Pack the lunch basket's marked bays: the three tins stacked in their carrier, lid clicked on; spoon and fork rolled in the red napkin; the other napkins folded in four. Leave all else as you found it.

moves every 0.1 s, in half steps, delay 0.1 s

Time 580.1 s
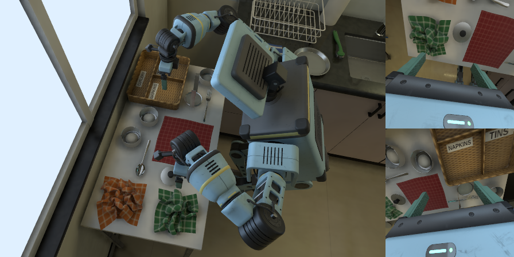C560 R491745453500600499519500598110e550701502 L509743343500600500518500598110e561693287

hold
B500502500
B500507500
B500513500
B500520500
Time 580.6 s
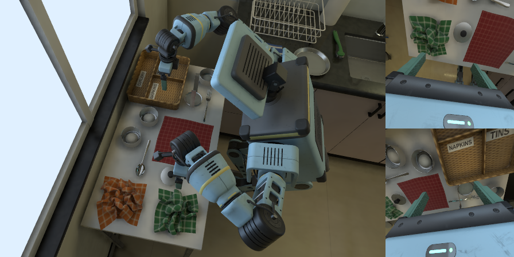C560 R491745451500600499519501598110e549701499 L509743341500600500518500598110e561693284

B500525501
B500530501
B500533501
B500534500
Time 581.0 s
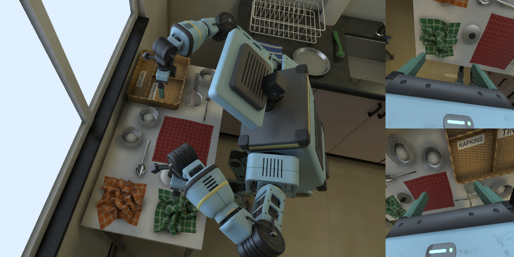C560 R488745438500600499519501598110e547701487 L506743328500600500518500598110e559693272

B500534500
B500533501
B500531501
B500527501
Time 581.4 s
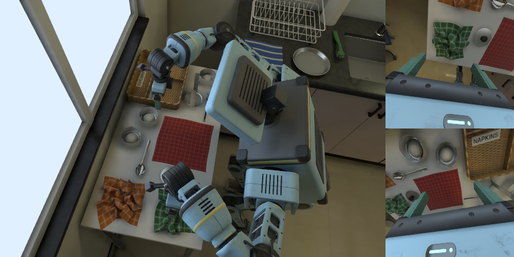C560 R485745424500600500518500598110e544701473 L504743313500600500518500598110e556693257

B500522500
B500517500
B500511500
hold
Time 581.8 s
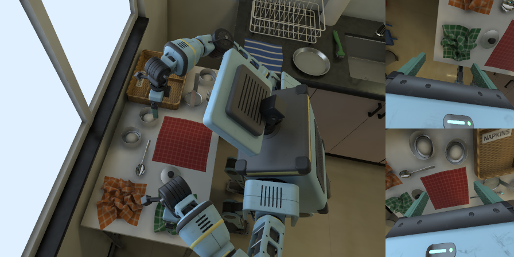C560 R484745416500600500518500598110e542701465 L502743306500600500518500598110e555693250

hold
hold
hold
hold
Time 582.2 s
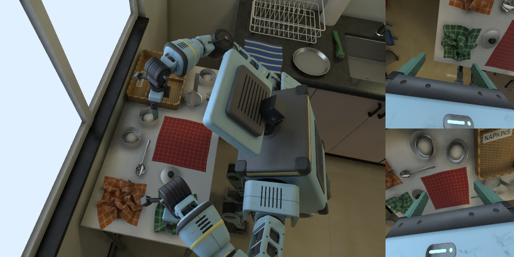C560 R484745417500600499518501598110e542701465 L502743306500600500518500598110e555693250

hold
hold
R501502502500502500500
R497508503500508500500
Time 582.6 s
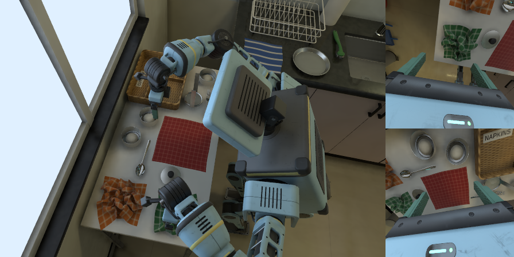C560 R484745416500600499519500598110e542701465 L502743306500600500518500598110e555693250

R492516507500516500500
R486524510500524500500
R483530513500530500500
R484534515500534500500
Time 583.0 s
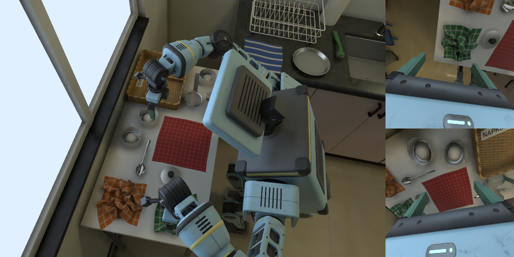C560 R482750418500600500535500594110e541703466 L502743306500600500518500598110e555693250

R484534515500534500500
R484534515500534500500
R484534515500534500500
R483534513501534502500
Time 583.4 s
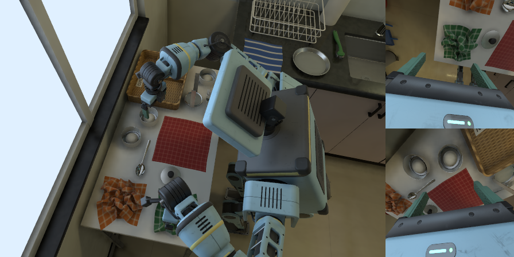C560 R478757421500600499558500582110e540707466 L502743306500600500518500598110e555693250

R483534513501534502500
R486534515500532500500e496508499
R484534515500534500500
R483532513500534500500
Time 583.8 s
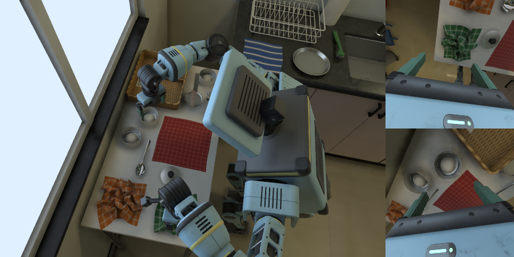C560 R475764425500600500576500565110e539709466 L502743306500600500518500598110e555693250

R483534513500534500500
R484536515500534500500
R484542515500532500500
R487550512500528500500
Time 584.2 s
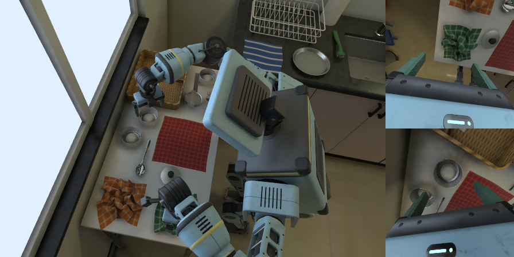C560 R471773428501600500590500543110e537713466 L502743306500600500518500598110e555693250

R488558510501524502500
R492562507501514502500
R497562503500506500500
R498548501
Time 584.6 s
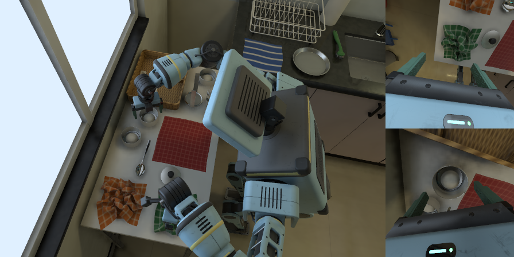C560 R469786429500600500595500532110e536719467 L502743306500600500518500598110e555693250

R500534500e498512501
R500516500e499500498
hold
hold
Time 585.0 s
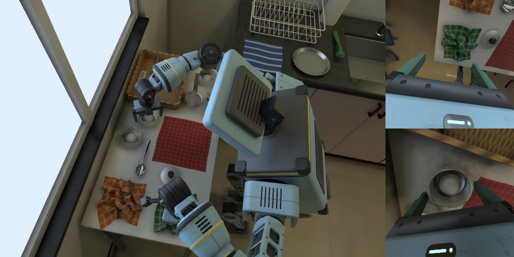C560 R469790429500600500595500532110e535721467 L502743306500600500518500598110e555693250

hold
R502500499500500500494
R504500501
R504500501500500500494
R502500501
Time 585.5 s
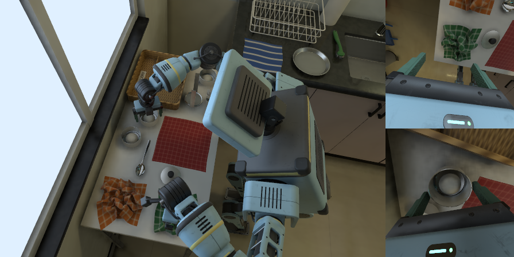C560 R470790429500600500595500532100e535720467 L502743306500600500518500598110e555693250

R501500502500500500494
hold
R500500500500500500494
hold
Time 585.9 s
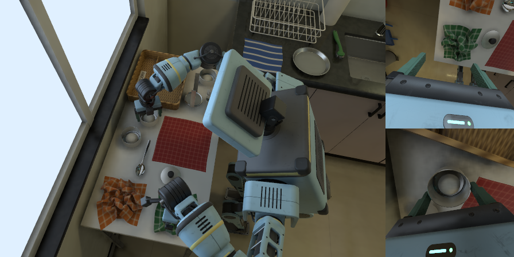C560 R470790429500600500595500532089e536720467 L502743306500600500518500598110e555693250

R500500500500500500494
hold
hold
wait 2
R500482500
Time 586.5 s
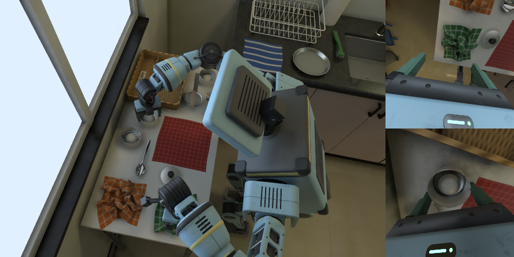C560 R470790429500600500595500532089e536720467 L502743306500600500518500598110e555693250

R500460500
R500438500
R505426503500502500500
R515422508500504500500
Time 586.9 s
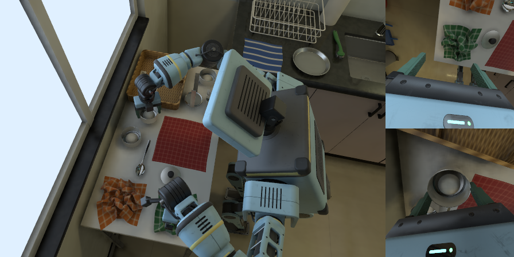C560 R470778430500600500595500532089e537715467 L502743306500600500518500598110e555693250

R527428515500508500500
R538438522500512500500
R546444530500516500500e539460539
R553448532500518500500e544460541
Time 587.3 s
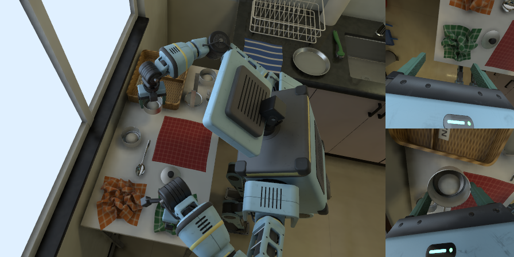C560 R478764434500600500597500524089e544707474 L502743306500600500518500598110e555693250

R556452533500518500500e546466543
R556456533499518498500e544480543
R556456533499518498500e543494548
R558460535499518498500e542504550
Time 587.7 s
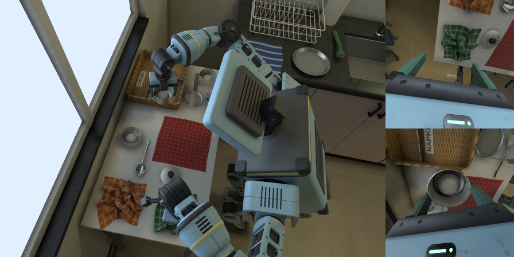C560 R490754441500600500599500510089e554702484 L502743306500600500518500598110e555693250

R561466538500518500500e545510551
R564476539502516499500e548510550
R564484541502516499500
R566494541499516498500e550522550
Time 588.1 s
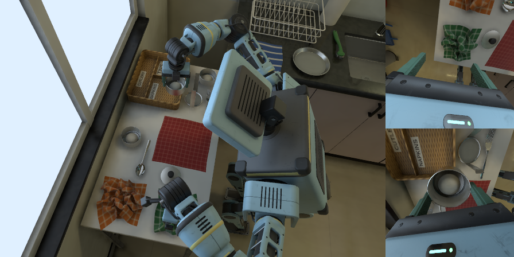C560 R504749450499600500600501497089e565704495 L502743306500600500518500598110e555693250

R567502543499516498500e555528551
R567506543500516500500e557526546
R564504539500514500500e556528542
R551504533499510498500e543530533
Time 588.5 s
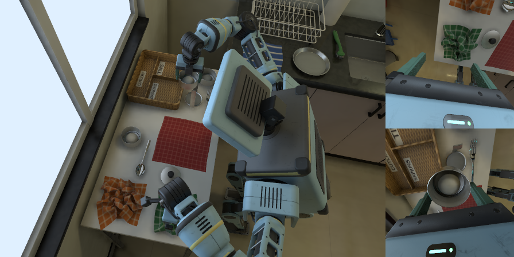C560 R518749459499600500599501486089e577710506 L502743306500600500518500598110e555693250

R536504523499508498500e527524521
R517502509
R505500503
R500500500
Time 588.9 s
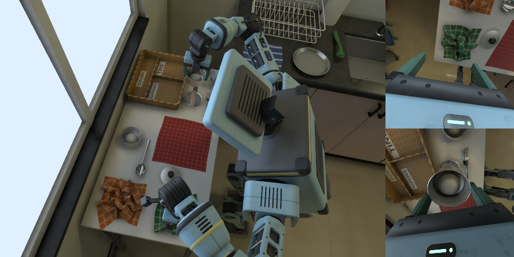C560 R523750462500600500598500482089e581713508 L502743306500600500518500598110e555693250

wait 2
R502502499
R504506501
R506512500
R504516501
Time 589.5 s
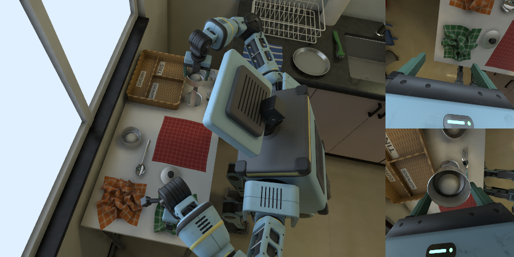C560 R524751462500600500598500482089e582714509 L502743306500600500518500598110e555693250

R502518501
R500518500
R500518500
R500518500
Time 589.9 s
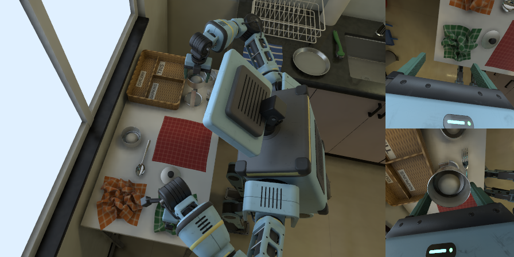C560 R524755462500600500598500482089e582716510 L502743306500600500518500598110e555693250

R500518500
R500516500
R500514500
R500512500
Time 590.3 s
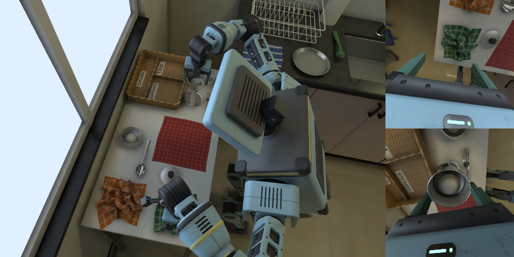C560 R524759462500600500598500482089e582718510 L502743306500600500518500598110e555693250

R500514500
R500518500
R500528500
R500536500
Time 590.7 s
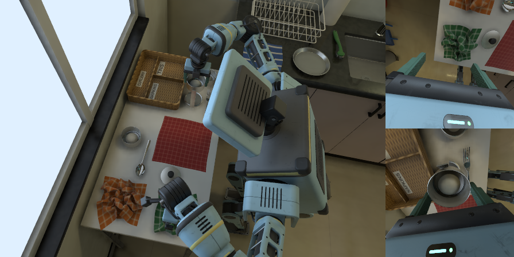C560 R524763462500600500598500482089e582720511 L502743306500600500518500598110e555693250

R500538500
R500538500e503508503
R500538500
R500538500
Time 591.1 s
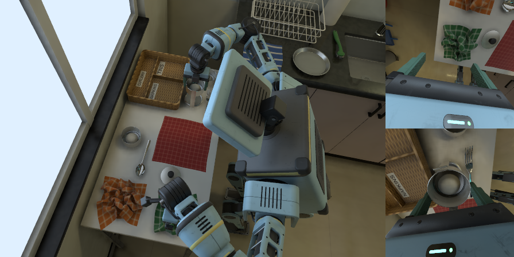C560 R524771462500600500598500482089e582722511 L502743306500600500518500598110e555692250

R500538500
R500538500
R500538500
R500538500
